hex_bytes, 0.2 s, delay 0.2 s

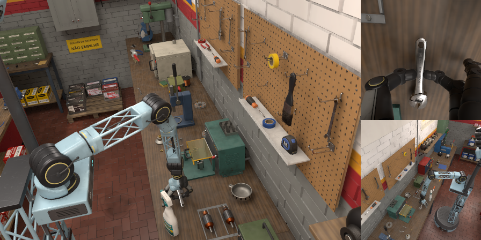R -142 1453 1378, 0 100 0, -98 0 -19, 12, tips 0 -21 158, 30 108 169, 0 15 160, -30 108 169. Camera 1476, -5 54 84, 100 10 0

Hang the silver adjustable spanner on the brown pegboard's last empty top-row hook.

7B07D4753800800800FFF8008008008007E38138008008008007E3806
